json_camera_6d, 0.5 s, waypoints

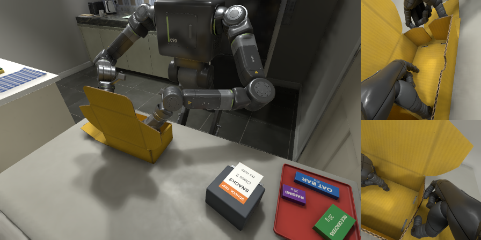R -272 25 777, 36 82 44, -44 56 -70, 28, tips 16 17 106, 16 76 108, 6 44 74, -10 40 66, -21 39 60. L -128 89 745, 2 79 61, 97 -16 18, 72, tips 15 13 123, 15 -104 124, 6 -43 74, -10 -40 66, -21 -39 60. Base. Camera 537, -3 -79 -62
{"right": {"position": [-0.272, 0.025, 0.777], "rotation": [0.820, -0.060, -0.570, -0.443, 0.565, -0.696], "gripper": 0.028, "thumb": [0.016, 0.017, 0.106], "index": [0.016, 0.076, 0.108], "middle": [0.006, 0.044, 0.074], "ring": [-0.010, 0.040, 0.066], "little": [-0.021, 0.039, 0.060]}, "left": {"position": [-0.128, 0.089, 0.745], "rotation": [-0.240, -0.589, 0.771, 0.970, -0.162, 0.178], "gripper": 0.072, "thumb": [0.015, 0.013, 0.123], "index": [0.015, -0.104, 0.124], "middle": [0.006, -0.043, 0.074], "ring": [-0.010, -0.040, 0.066], "little": [-0.021, -0.039, 0.060]}, "base": [0.000, 0.000, 0.000]}

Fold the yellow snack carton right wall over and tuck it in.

{"right": {"position": [-0.253, 0.033, 0.770], "rotation": [0.820, -0.059, -0.569, -0.444, 0.563, -0.697], "gripper": 0.027, "thumb": [0.016, 0.017, 0.106], "index": [0.016, 0.076, 0.108], "middle": [0.006, 0.044, 0.074], "ring": [-0.010, 0.040, 0.066], "little": [-0.020, 0.039, 0.059]}, "left": {"position": [-0.124, 0.099, 0.754], "rotation": [-0.241, -0.593, 0.769, 0.970, -0.173, 0.170], "gripper": 0.056, "thumb": [0.017, -0.003, 0.127], "index": [0.017, -0.091, 0.127], "middle": [0.006, -0.043, 0.074], "ring": [-0.010, -0.040, 0.066], "little": [-0.022, -0.039, 0.059]}, "base": [0.000, 0.000, 0.001]}
